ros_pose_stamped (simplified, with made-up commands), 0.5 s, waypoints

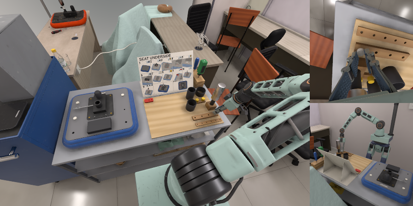R 390 -409 53, 27 15 -95, -50 87 0, 19. Base. Camera -6 117 774, 61 -14 -78, -23 -97 0
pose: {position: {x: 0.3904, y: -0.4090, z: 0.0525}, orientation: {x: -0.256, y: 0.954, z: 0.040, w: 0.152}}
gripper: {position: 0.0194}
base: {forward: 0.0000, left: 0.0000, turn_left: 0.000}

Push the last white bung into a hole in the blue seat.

pose: {position: {x: 0.3900, y: -0.4089, z: 0.0798}, orientation: {x: -0.257, y: 0.953, z: 0.041, w: 0.154}}
gripper: {position: 0.0116}
base: {forward: 0.0000, left: -0.0002, turn_left: 0.000}
